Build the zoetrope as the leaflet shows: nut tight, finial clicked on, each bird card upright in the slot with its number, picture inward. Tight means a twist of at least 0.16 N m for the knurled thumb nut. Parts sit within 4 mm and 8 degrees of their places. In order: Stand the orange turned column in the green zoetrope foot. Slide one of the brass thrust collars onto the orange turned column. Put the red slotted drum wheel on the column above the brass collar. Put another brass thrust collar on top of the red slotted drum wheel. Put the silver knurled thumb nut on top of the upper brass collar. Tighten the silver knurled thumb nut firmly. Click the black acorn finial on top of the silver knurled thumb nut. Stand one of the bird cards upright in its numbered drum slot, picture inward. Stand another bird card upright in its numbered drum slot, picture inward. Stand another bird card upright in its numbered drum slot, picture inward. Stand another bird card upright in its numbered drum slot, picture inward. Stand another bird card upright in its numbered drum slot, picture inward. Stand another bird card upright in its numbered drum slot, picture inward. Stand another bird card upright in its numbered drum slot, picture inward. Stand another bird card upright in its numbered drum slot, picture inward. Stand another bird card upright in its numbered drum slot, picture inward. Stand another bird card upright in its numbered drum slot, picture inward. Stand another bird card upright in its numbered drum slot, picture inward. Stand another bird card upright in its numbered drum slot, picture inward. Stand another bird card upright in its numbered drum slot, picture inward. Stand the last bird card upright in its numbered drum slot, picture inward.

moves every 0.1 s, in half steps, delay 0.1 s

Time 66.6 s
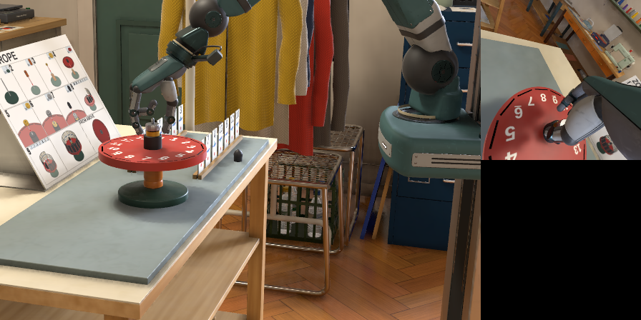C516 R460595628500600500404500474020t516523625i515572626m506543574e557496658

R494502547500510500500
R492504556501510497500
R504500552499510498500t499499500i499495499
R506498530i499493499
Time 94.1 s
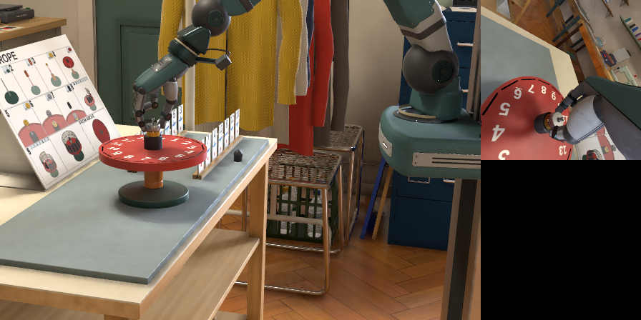C516 R457594631492599515411500454014t508526624i517564625m507545563e558496659

Rt504494500i499507501m500499505
Rt505496500i499507501m500498507
Rt505499500i499503501m500499509
Rt503501500
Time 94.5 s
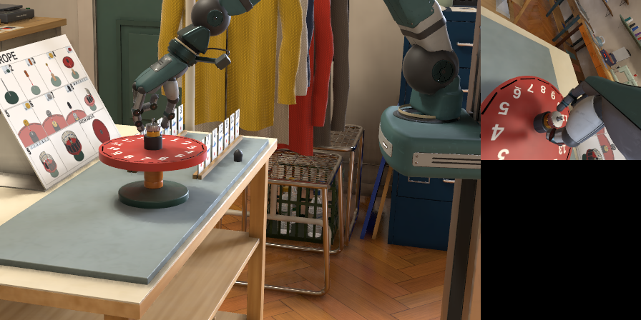C516 R457594632493599515411501454022t512520624i516572625m507543568e558496659

Rt502501500m500501504
Rm500501502
Rm500500502
hold
R500498500
R500484500
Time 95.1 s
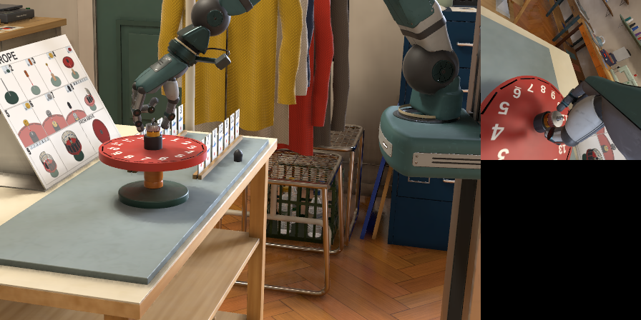C516 R457594632493599515411501455021t515521624i516572626m507543574e558496659

R502470506500502500500t500501500i499498500
R517468530498508501500t501505499i500494499m500500499
R536476557496514499500t501500500i500499500m500501500
R550494580495520498500t500501500
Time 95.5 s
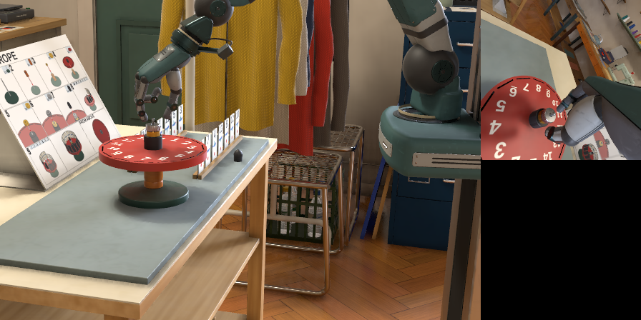C516 R461589637493599514409500459017t515524624i515568625m507543574e564492662

R556514590495524498500
R557526594493528498500
R558528596493528498500
R558528596495530498500
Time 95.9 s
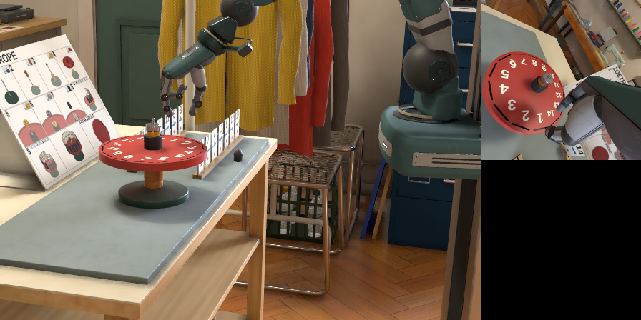C516 R473593655497599510403499477019t515523624i516570626m507544574e573488667

R558528596495530498500
R559528598495532498500
R559528600495532498500
R559528600495534498500
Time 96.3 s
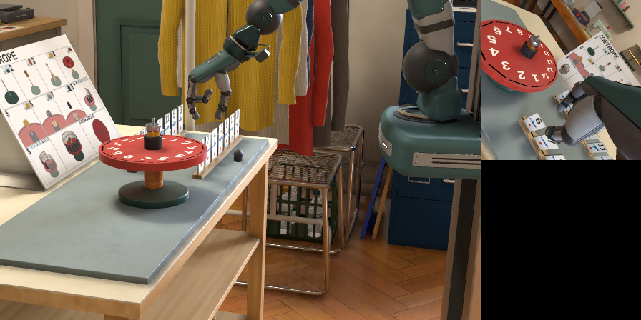C516 R484598671499600506400499496019t515523624i516570626m507544574e578487670

R557528599496534499500
R559532598494536500500
R557540594496534499500
R544558575496528499500
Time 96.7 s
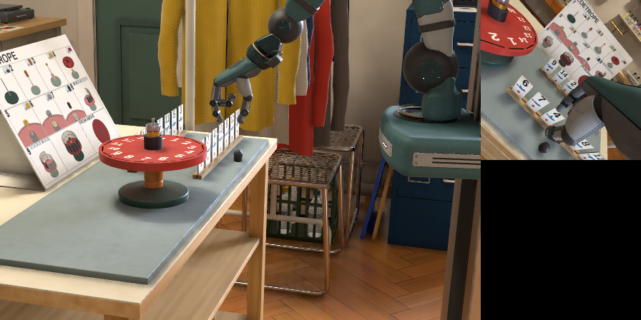C516 R496604689500600501402500521019t515523624i516570626m507544574e582486673

R530576553497518499500
R515570531500510500500
R505548515
R502524506
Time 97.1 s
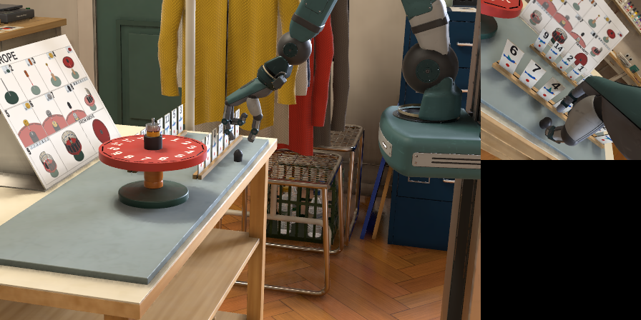C516 R501617698500600499405500532019t515524624i516570626m507544574e574489678

hold
hold
hold
R495506504
R488516507
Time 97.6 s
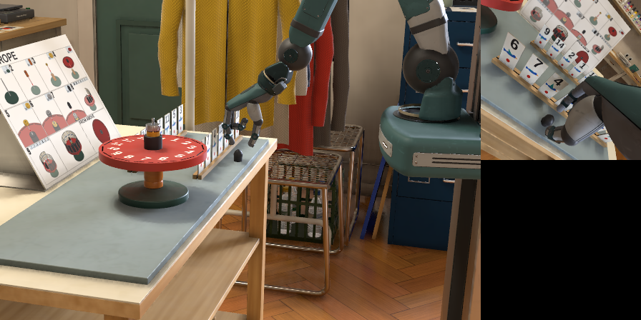C516 R501619698500600500405500532019t515524624i516570626m507544574e570490679

R489530506
R494538502
R498532501
R500520500
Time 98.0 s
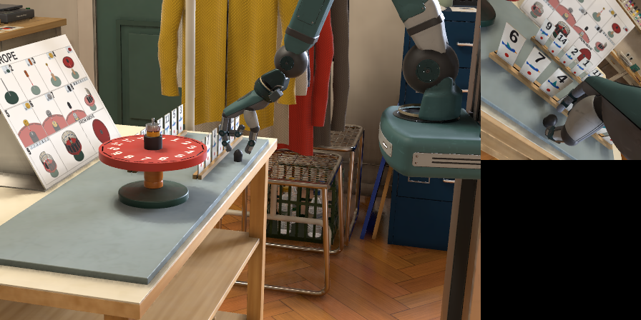C516 R500625699500600500405500532019t515524624i516570626m507544574e564493681

hold
R502504499
R500500500
Rt500504500i500494499
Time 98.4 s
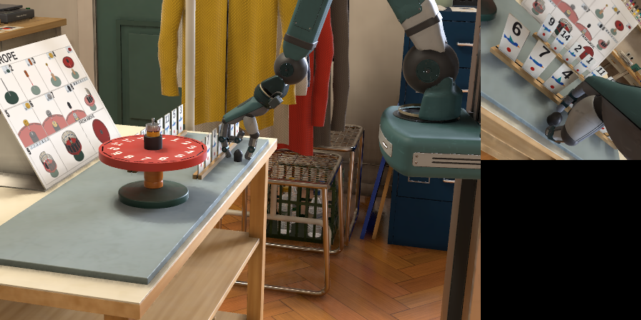C516 R500627699500600500405500532019t515524624i516570626m507544574e561494682

hold
Rt500504500i500495500
Rt500504500i500497500
Ri500497500
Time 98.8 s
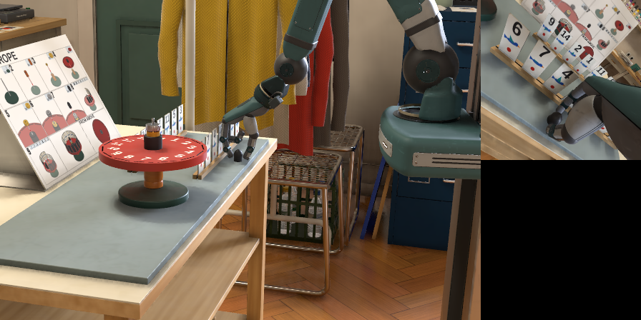C516 R499627699500600500405500532012t515527624i516565625m507544574e561494682

Rt500503500i500496500
Rt500501500i500498500
Rt500504499i500497499
Rt500509497i501492497m500500497
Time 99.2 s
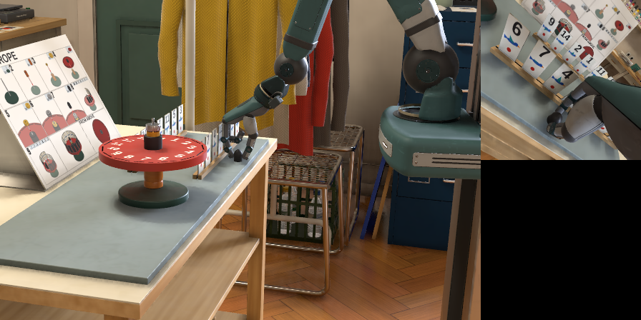C516 R499627699500600500405500532010t515529624i515563626m507544574e561494682

Rt501512496i502488496
Rt501511497m500500497
Rt501511497m500500497
Rm500500497
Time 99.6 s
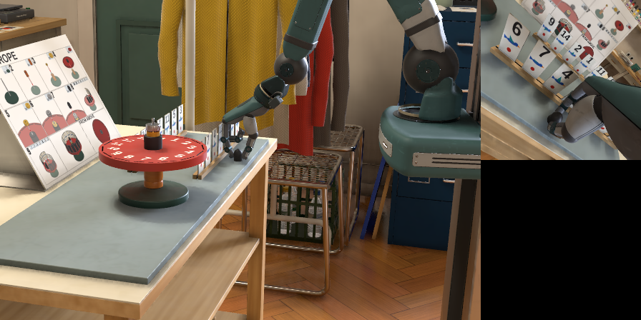C516 R499627699500600500405500532007t515531624i516562625m507544571e561494682

Rm500500497
Rm500500497
R500494500
R500482500m500500497
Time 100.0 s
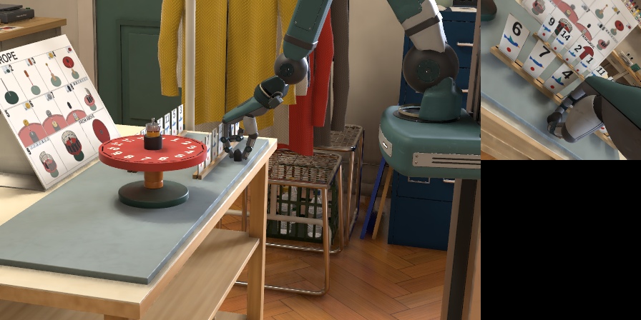C516 R499627699500600500405500532007t515531624i516562625m507544567e562494682

R499458496500498500500
R494432489499496498500m500500497
R484418472499492498500
R469416449500484500500
